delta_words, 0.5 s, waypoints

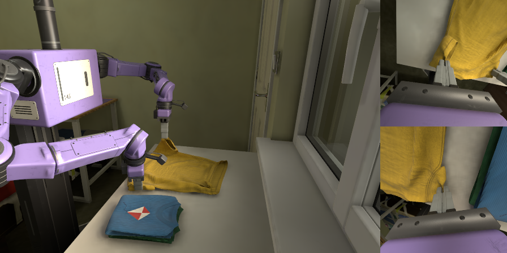R -180 472 711, -5 96 27, 17 28 -95, 4. L -111 385 973, -2 99 -10, -4 -10 -99, 2. Base. Camera 1258, 0 33 94, 100 -1 0

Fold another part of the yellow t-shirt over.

R right 1 near 2 tipaway 6 tipleft 1 close 4 L left 15 down 8 near 59 tipaway 7 ccw 11 tipright 1 close 2 B500500500
